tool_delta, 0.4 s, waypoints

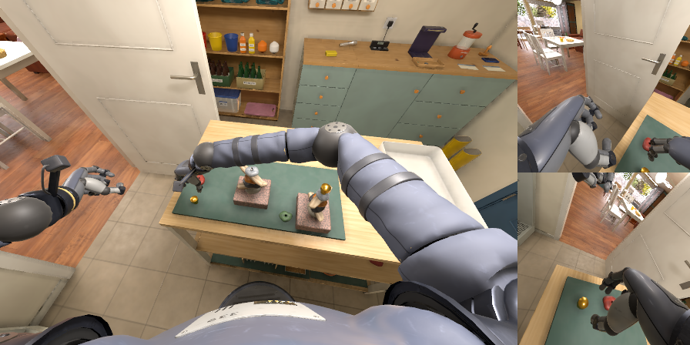R -237 557 355, -2 100 -3, -88 0 47, 47, tips 15 16 124, 24 78 126, 6 79 125, -10 40 66, -21 40 59. L -395 435 296, 41 76 50, 77 0 -64, 24, tips 16 -20 106, 17 -74 108, 6 -43 74, -10 -40 66, -21 -39 60. Base. Head -5 53. Camera 684, 0 80 60, 100 0 0

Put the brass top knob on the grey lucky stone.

R511514525501496495503t500497500i500501500m501501500r500500501l500500500 L500501500500500500501t500500501m500500500r500500500l500500500 B500500500 E500500
